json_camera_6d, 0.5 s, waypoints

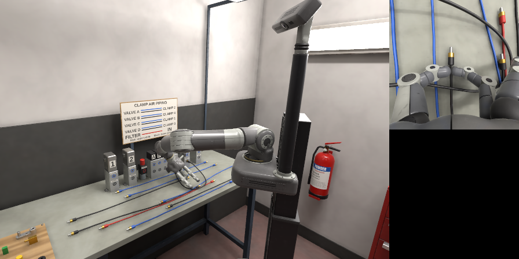R -66 327 1479, 45 79 42, 56 11 -82, 0, tips 0 -20 157, 30 124 157, 0 4 160, -30 127 155. Base. Camera 720, 2 -96 -27
{"arm": {"position": [-0.066, 0.327, 1.479], "rotation": [0.693, -0.606, 0.392, 0.561, 0.111, -0.820], "gripper": 0.000, "thumb": [0.000, -0.020, 0.157], "index": [0.030, 0.124, 0.157], "middle": [0.000, 0.004, 0.160], "ring": [-0.030, 0.127, 0.155]}, "base": [0.000, 0.000, 0.000]}

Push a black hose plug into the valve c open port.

{"arm": {"position": [-0.065, 0.292, 1.467], "rotation": [0.691, -0.610, 0.387, 0.560, 0.113, -0.821], "gripper": 0.000, "thumb": [0.000, 0.007, 0.143], "index": [0.030, 0.111, 0.168], "middle": [0.000, -0.027, 0.134], "ring": [-0.030, 0.113, 0.166]}, "base": [0.000, 0.000, 0.000]}
